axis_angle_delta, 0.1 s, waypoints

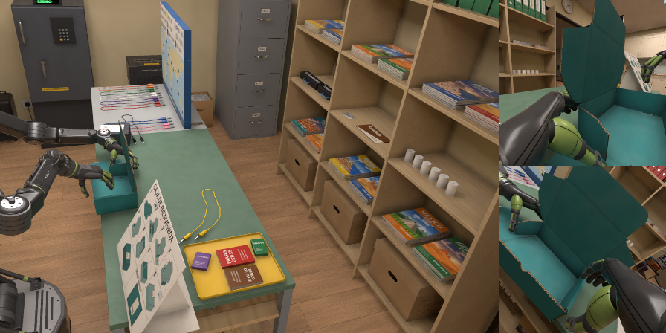R 473 -127 967, 18 4 -98, 94 29 18, 70, tips 15 4 125, 21 89 126, 4 90 126, -12 90 122, -27 92 108. L 582 124 887, -11 -79 -60, -77 45 -45, 96, tips 22 12 123, 21 -106 124, 4 -106 125, -12 -107 121, -28 -103 103. Base. Camera 479 -1516 1899, 35 78 -52, 93 -36 7

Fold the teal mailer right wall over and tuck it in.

right position: 1.0 -0.6 0.3; rotation: -0.05 0.13 0.99 16.1; gripper: 7.1; thumb: 0.0 0.0 0.0; index: 0.0 0.0 0.0; middle: 0.0 -0.1 -0.1; ring: 0.0 0.0 0.0
left position: -0.6 -0.5 -1.9; rotation: -0.55 -0.71 0.45 1.2; thumb: -1.2 1.1 -0.6; index: 0.0 0.0 0.0; middle: 0.0 0.1 0.0; ring: 0.0 -0.1 0.0; little: 0.0 -0.1 -0.1
base: 0.0 0.0 0.0
